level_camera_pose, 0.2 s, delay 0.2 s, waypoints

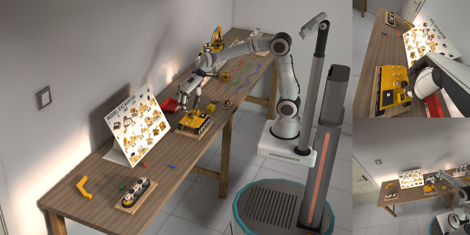R 78 1320 2237, 1 100 0, -86 1 -51, 37, tips 21 37 177, 33 96 178, 9 96 178, -14 57 94, -31 55 85. Base. Camera 1447, 0 53 85, 100 0 0
R520830809501600500414501449037t500500500i500500500m500500500r500500500l500500500 B500500500

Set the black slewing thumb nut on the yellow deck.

R519830809500600501403500478037i500499500r500501499l501500500
